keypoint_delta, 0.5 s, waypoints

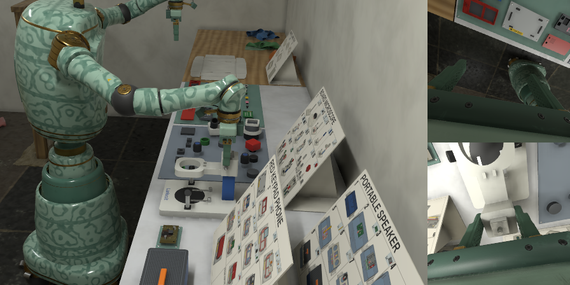R 58 665 1249, 0 100 0, 4 0 100, 54. L -160 532 2191, 0 100 0, 10 0 -100, 110. Base. Camera 826, 1 44 90, 100 -3 0

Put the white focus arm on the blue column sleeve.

R500502500500500489500500511 L500501500500499501500499501 B500500500
